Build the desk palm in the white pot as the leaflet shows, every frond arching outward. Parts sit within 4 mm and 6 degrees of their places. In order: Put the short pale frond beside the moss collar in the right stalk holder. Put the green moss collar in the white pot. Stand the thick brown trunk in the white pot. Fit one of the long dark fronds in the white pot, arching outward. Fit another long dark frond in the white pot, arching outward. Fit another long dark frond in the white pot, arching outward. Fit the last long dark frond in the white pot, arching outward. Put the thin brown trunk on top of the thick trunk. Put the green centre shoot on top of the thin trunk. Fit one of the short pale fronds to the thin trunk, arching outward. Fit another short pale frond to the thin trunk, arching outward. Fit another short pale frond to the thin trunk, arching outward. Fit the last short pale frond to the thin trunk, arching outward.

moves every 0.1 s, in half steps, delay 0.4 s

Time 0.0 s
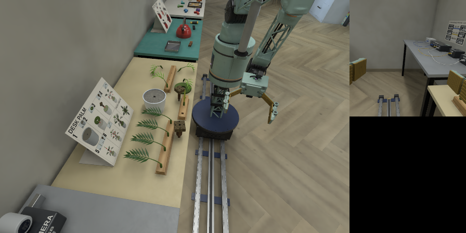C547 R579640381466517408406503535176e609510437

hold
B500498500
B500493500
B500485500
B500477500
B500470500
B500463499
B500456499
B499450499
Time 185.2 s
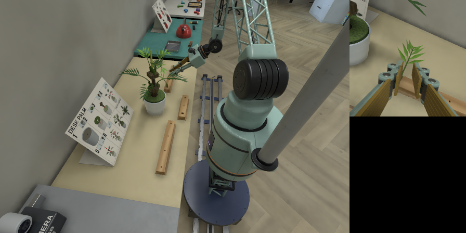C547 R496676522423563507496484599023e561505518

R498534496492510497500
R500520497497506498500
hold
hold
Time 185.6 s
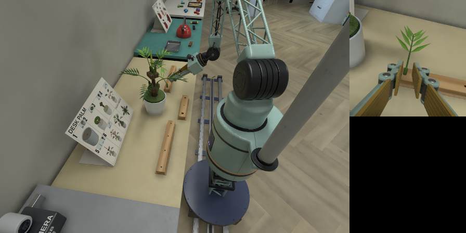C547 R496688521424565510510496599023e558516524

hold
R486512502
R474524505
R465532506
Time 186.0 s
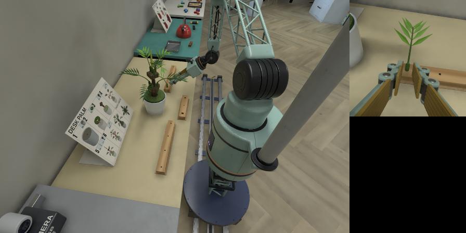C547 R496693521425566511514500599023e557521526

R468528506
R475522503
R482516501
R490508500
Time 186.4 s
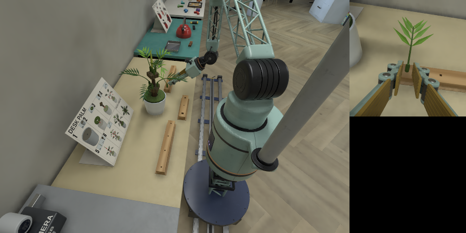C547 R493695521426566511514500599023e554523527

R494504501
hold
hold
R500500500500500500477
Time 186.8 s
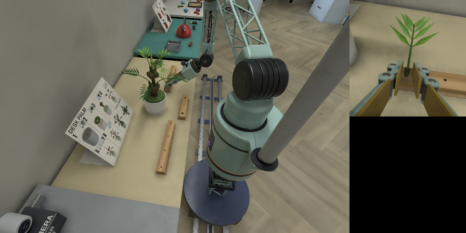C547 R488700522426566511514500599023e548528528

hold
hold
hold
hold
hold
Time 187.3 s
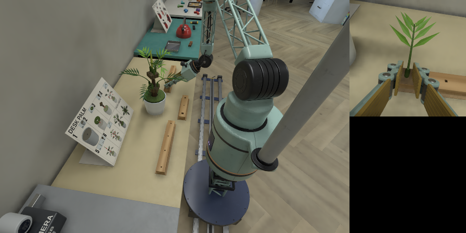C547 R487701522426566511514499599023e547528528

hold
R500494500
R500488500
R500480500
R500474500
R500464500
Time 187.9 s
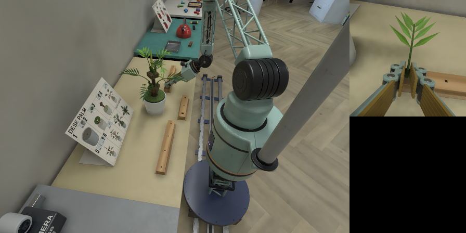C547 R487701522426566511514499599011e547528528

R499462502
R500474500
R498490499
hold
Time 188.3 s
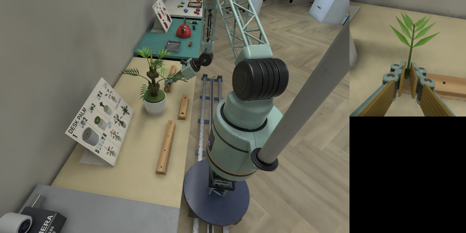C547 R487697522426566511514499599011e547524527

hold
R504496518
R506492538
R510490556500500500500
